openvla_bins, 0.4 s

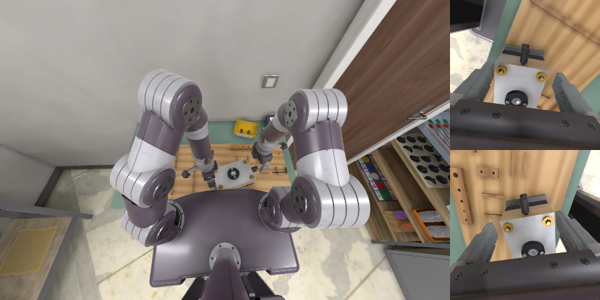R 170 56 765, 0 49 87, 31 83 -47, 94. L -78 123 723, 0 49 87, -31 -83 47, 94. Base. Camera 913, 0 -49 -87

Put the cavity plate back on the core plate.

done
